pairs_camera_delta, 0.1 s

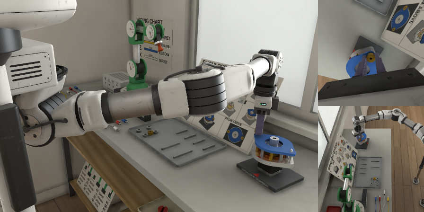R 325 75 939, 0 93 36, 33 -34 88, 22. Base. Camera 538, 0 -93 -36

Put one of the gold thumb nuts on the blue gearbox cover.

rotation rx=-0.1 ry=+28.9 rz=+11.1 grip=-11 | base forward=+0 left=+0 turn_left=+0.0
